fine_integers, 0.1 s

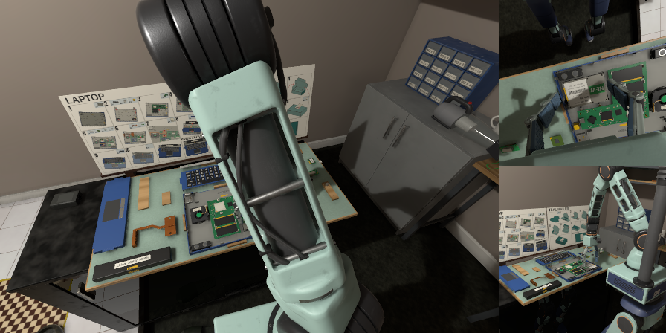R 373 2 59, -8 -1 -100, -8 100 0, 106. Base. Camera -2 117 686, 68 -16 -72, -23 -97 0
37282,242,5926,1222,-30577,101,10614,0,0,0

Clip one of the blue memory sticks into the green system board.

39287,-842,7227,3774,-30569,147,8014,3,-1,0
